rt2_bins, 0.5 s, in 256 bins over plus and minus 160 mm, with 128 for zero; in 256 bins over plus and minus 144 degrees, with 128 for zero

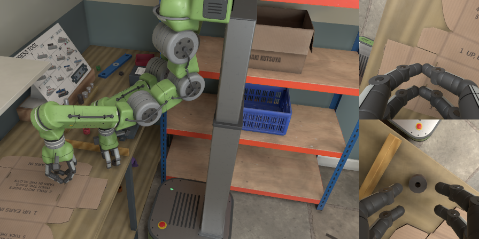R 327 256 36, 0 0 -100, -59 80 0, 44, tips 19 -30 147, 18 30 146, -18 30 146, -18 -30 146. L 400 467 150, 1 0 -100, 91 41 1, 0, tips 18 10 146, 18 -3 146, -18 -6 146, -18 7 146. Base. Camera -97 1131 985, 13 -78 -62, -98 -19 3

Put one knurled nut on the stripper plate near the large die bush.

0 129 128 115 128 128 128 203 128 134 128 128 122 128 128 122 128 128 134 128 128 128 128 128 128 128 255 128 128 128 128 128 128 128 128 128 128 128 128 128 128 128
